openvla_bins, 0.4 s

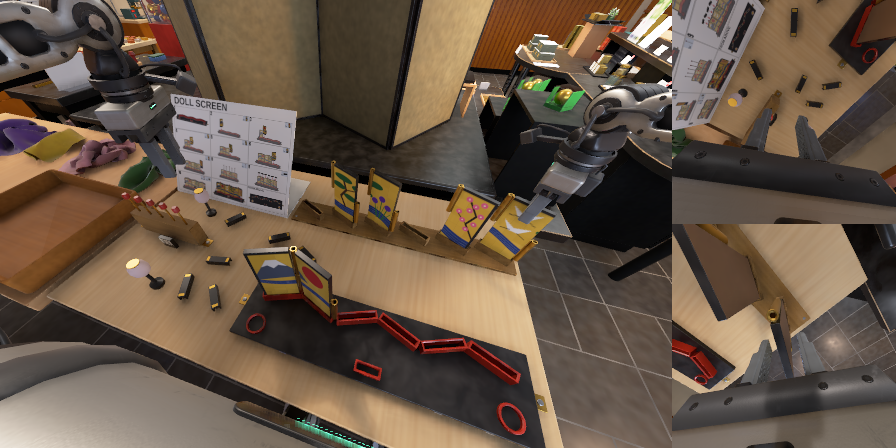R 413 -26 477, 0 67 74, 72 -52 47, 36. L -317 -115 435, 0 67 74, 7 74 -67, 34. Base. Head 16 48. Camera 506, 0 -67 -74

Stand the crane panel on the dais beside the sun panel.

128 128 128 128 130 128 1 128 128 128 128 128 128 80 128 128 128 128 128
